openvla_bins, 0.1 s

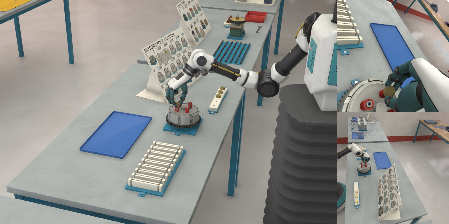R 41 -41 2066, -1 89 46, -94 15 -29, 15, tips 13 30 124, 25 60 125, 5 61 125, -10 40 61, -21 39 55. Base. Camera 1054, 1 -88 -47

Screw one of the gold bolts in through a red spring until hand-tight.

128 128 128 127 166 147 0 128 128 128 128 128 128 128 128 128 128 128 128 128 128 128 128 128 128
